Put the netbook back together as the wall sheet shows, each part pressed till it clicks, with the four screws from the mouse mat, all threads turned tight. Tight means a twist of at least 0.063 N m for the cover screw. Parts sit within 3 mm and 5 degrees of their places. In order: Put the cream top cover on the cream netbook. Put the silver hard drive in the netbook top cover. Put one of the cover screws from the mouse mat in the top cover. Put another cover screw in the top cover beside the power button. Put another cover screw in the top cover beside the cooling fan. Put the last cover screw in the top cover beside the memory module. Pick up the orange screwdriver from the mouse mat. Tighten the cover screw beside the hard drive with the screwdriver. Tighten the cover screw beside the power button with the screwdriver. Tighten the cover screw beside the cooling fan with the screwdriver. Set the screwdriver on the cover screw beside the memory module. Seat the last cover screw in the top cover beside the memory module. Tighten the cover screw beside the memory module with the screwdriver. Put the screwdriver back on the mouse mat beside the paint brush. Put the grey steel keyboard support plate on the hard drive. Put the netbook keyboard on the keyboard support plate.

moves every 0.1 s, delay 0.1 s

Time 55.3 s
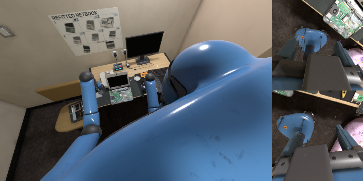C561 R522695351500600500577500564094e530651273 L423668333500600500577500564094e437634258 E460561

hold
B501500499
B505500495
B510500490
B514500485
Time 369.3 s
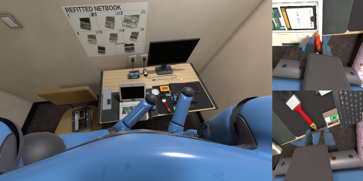C560 R581691320499600499599501489033e550651249 L520690308499600500597501475020e461647257 E495560

L499504500499555500500
L500504500500555500500
L500504500500556500500
L500504500500556500500
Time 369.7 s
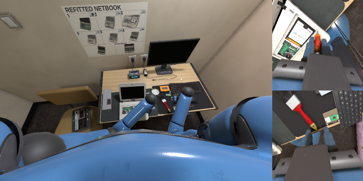C560 R581691320499600499599501489033e550651249 L520690308500600500546500411020e461647257 E495560

L500504500500555500500
L500504500500555500500
L499504500500556500500
L499504500500556500500
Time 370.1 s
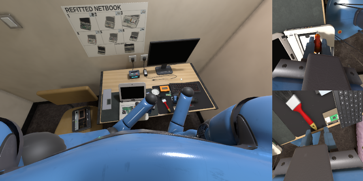C560 R581691320499600500599501489033e550651249 L520690308499600500465500406020e461647257 E495560

L500504500500555500500
L500504500500555500500
L500504500499556500500
L500504500499556499500
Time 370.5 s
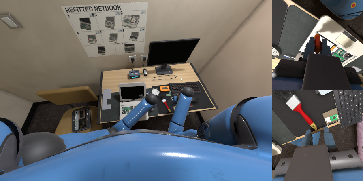C560 R581691320499600500599501489033e550651249 L520690308499600500407499463020e461647257 E495560

L500504500499555499500
L500504499500555499500
L500503499500552499500
L500498499500533500500
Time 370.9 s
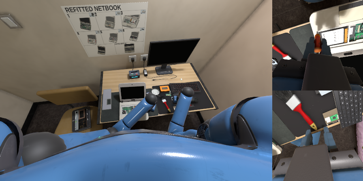C560 R581691320499600499599501489033e550651249 L520690308499600500410499544020e461647257 E495560

L500494500499508500500
L500494500500479500500
L500497500500456500500
L500499499500447500500
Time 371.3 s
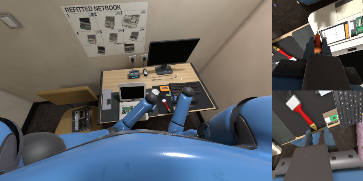C560 R581691320499600499599501489033e550651249 L520688307499600500408499539020e461647256 E495560

L500499500500446500500
L500500500501446500500
L500500500501446500500
L500500500500445500500
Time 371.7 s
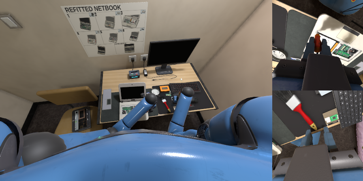C560 R581691320499600499599501489033e550651249 L520688307500600500409500458020e461647256 E495560

L500500500500445500500
L500500500500445500500
L500500500500446500500
L500500500500446500500
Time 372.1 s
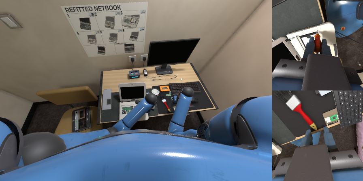C560 R581691320499600499599501489033e550651249 L520688307500600500471500404020e461647256 E495560

L500500500500445500500
L500500500500445500500
L500499500500446500500
L500499500500446500500
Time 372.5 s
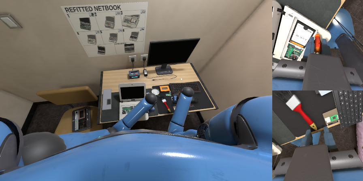C560 R581691320499600499599501489033e550651249 L520688308500600500551500414020e461647256 E495560

L500500500500445500500
L500500499500445500500
L500500499500446500500
L500500500500445500500
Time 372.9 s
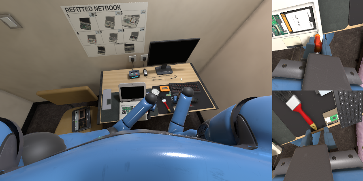C560 R581691320499600499599501489033e550651249 L520688307500600500598500480020e461647256 E495560

L500500500500445500500
L500500500500446500500
L500500500500446500500
L500500500501445500500
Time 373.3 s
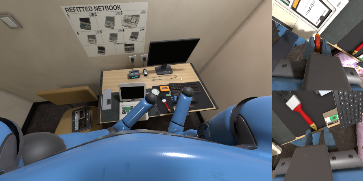C560 R581691320499600499599501489033e550651249 L520688307500600500580500560020e461647256 E495560

L500500500501445500500
L500499499500446500500
L500499500500446500500
L500500500500445500500
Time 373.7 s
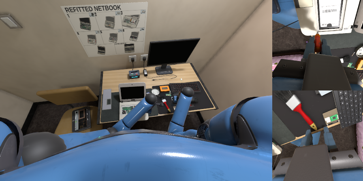C560 R581691320499600499599501489033e550651249 L520688307500600500510500600020e461647256 E495560

L500500500500449500500
L500500500500469500500
L500500500500489500500
hold
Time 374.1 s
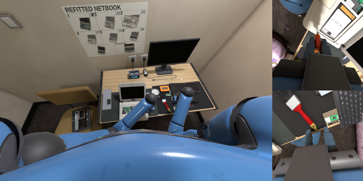C560 R581691320499600499599501489033e550651249 L520689307500600500452500588020e461647256 E495560

hold
L499501500
L498502501
hold
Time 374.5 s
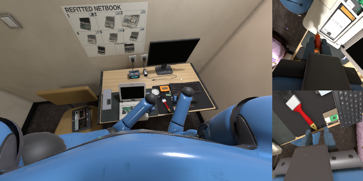C560 R581691320499600499599501489033e550651249 L520689308500600500452500588020e461647256 E495560

hold
L500501500
L500503499
hold
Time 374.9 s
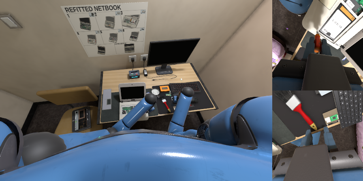C560 R581691320499600499599501489033e550651249 L520690308500600500452500588020e461647256 E495560

L500501500
hold
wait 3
L500502500
L500504500500503501500
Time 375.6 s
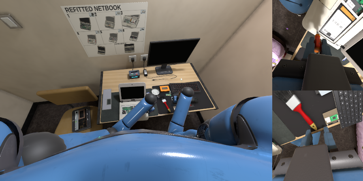C560 R581691320499600499599501489033e550651249 L520690308500600500452500588020e461647256 E495560

L500504500500523500500
L500504500500544500500
L500504500500553500500
L500504500499555500500
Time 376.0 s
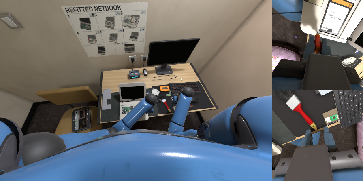C560 R581691320499600500599501489033e550651249 L520690308499600500494500600020e461647257 E495560

L500504500499556500500
L500504500500556500500
L500504500500555500500
L499504500499555500500
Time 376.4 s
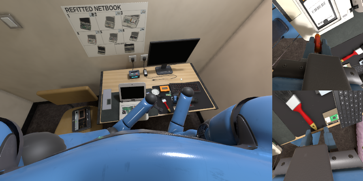C560 R581691320499600499599501489033e550651249 L520690308499600500570500571020e461647257 E495560

L499504500499555500500
L499504500500555500500
L499504500500556500500
L499504500500556500500
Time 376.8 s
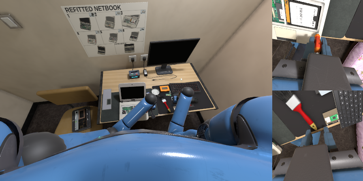C560 R581691320499600499599501489033e550651249 L520690308500600500600500496020e461647257 E495560

L499504500500555501500
L499504500500555501500
L499504500500556501500
L499504500500556501500
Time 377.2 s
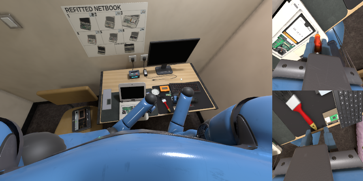C560 R581691320499600500599501489033e550651249 L520690308500600500564500423020e461647257 E495560

L499504500500555500500
L499504500500555500500
L499504500500556501500
L499504500500556501500
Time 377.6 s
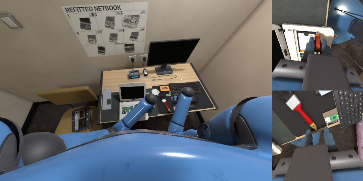C560 R581691320499600500599501489033e550651249 L520690308500600500485500401020e461647257 E495560

L499504501500555500500
L499504501500555500500
L499504500500555500500
L500504500500555500500
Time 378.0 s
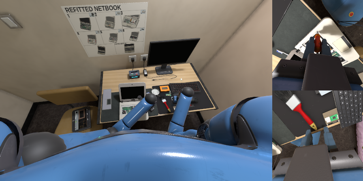C560 R581691320499600500599501489033e550651249 L520690308500600500417500444020e461647257 E495560

L500504500500556500500
L499504500500556500500
L499504500500555500500
L499503500500551500500
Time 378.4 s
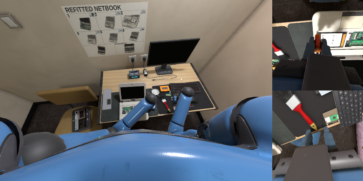C560 R581691320499600499599501489033e550651249 L520690308500600500403500525020e461647257 E495560

L500498500500533500500
L500493500500508500500
L500493500500479500500
L500497500500457500500
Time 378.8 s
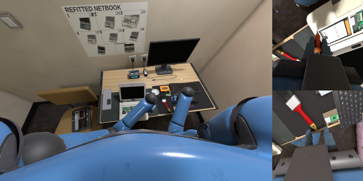C560 R581691320499600499599501489033e550651249 L520688308500600500416500554020e461647256 E495560

L500499500500447500500
L500500500500446500500
L500500500501446500500
L500500500500446501500
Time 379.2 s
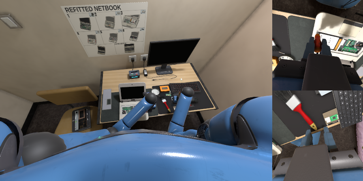C560 R581691320499600499599501489033e550651249 L520688308500600500402500478020e461647257 E495560

L500500500500445500500
L500500500500445500500
L499500500500445500500
L500499500500446500500
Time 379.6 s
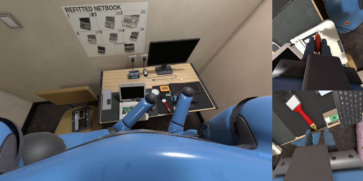C560 R581691320499600499599501489033e550651249 L520688308500600500451500413020e461647257 E495560

L500500500500446500500
L500500500500445501500
L500500500500445501500
L500500499500446500500
